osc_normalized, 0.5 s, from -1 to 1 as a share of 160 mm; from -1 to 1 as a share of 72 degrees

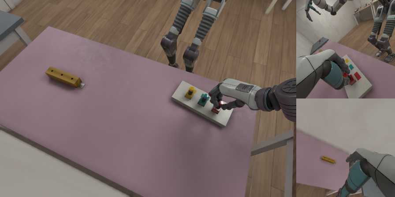R 624 -309 409, 0 0 -100, 100 0 0, 119, tips 21 -14 152, 30 130 154, 6 130 155. L 633 440 83, 1 -5 -100, 11 99 -5, 8, tips 21 -42 153, 34 -72 154, 9 -70 154. Camera 1023 396 648, -37 -29 -88, -60 80 -1

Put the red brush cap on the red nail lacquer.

[0.000, 0.001, 0.000, 0.000, 0.000, 0.000, -1.00, 0.000, 0.000, 0.000, 0.000, 0.000, 0.000, 0.000, 0.000, 0.000, 0.000, 0.002, 0.005, 0.008, 0.004, 0.160, 0.66, -0.001, 0.051, 0.005, -0.001, -0.049, 0.002, 0.000, -0.056, 0.001]
